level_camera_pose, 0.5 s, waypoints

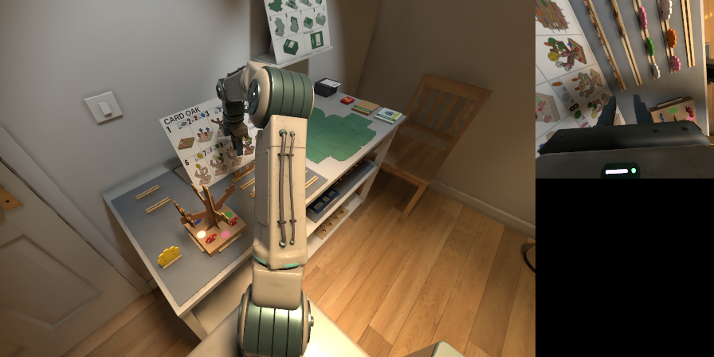R -111 517 682, 1 100 -1, 49 -1 -87, 30. Base. Camera 684, 0 70 71, 100 0 0
R472629421501600499549499413030 B500500500

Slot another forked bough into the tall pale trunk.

R476652429501600500570500428030
